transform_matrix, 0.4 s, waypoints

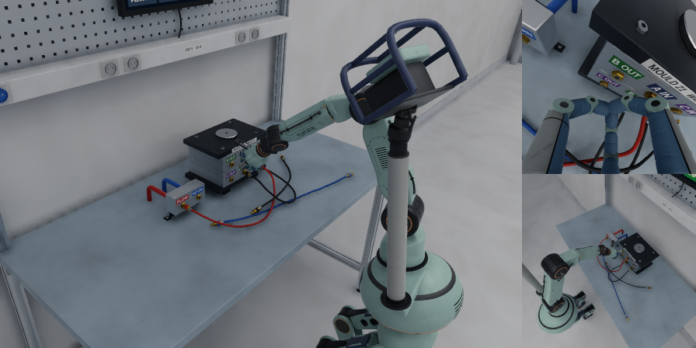R 589 14 150, 66 -13 -74, -11 -99 7, 0, tips 0 -6 131, 8 2 131, -3 6 131. Base. Camera -280 1257 1009, 46 -73 -51, -83 -55 4
matrix: 0.742 -0.109 0.661 0.589 -0.032 -0.991 -0.128 0.014 0.669 0.074 -0.739 0.150; gripper: 0.000; thumb: 0.000 -0.006 0.131; index: 0.008 0.002 0.131; middle: -0.003 0.006 0.131
base: 0.000 0.000 0.000

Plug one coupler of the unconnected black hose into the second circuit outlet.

matrix: 0.739 0.133 0.660 0.560 0.214 -0.976 -0.044 0.018 0.638 0.174 -0.750 0.152; gripper: 0.028; thumb: 0.000 -0.022 0.133; index: 0.019 0.010 0.133; middle: -0.020 0.011 0.133
